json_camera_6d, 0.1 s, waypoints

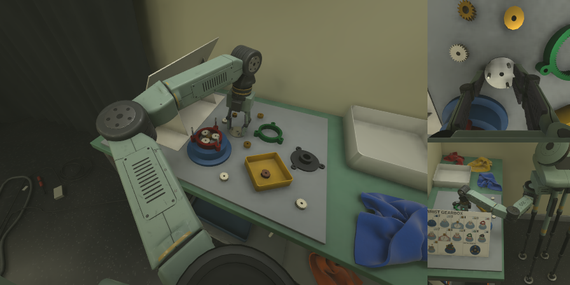R 90 -60 655, 0 71 71, 90 31 -30, 50. Base. Head 18 45. Camera 459, 0 -71 -71
{"arm": {"position": [0.090, -0.060, 0.655], "rotation": [0.434, -0.636, 0.639, 0.901, 0.308, -0.305], "gripper": 0.050}, "base": [0.000, 0.000, 0.000], "head": [0.314, 0.786]}

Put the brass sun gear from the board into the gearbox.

{"arm": {"position": [0.090, -0.060, 0.654], "rotation": [0.434, -0.636, 0.638, 0.901, 0.309, -0.305], "gripper": 0.032}, "base": [0.000, 0.000, 0.000], "head": [0.301, 0.784]}
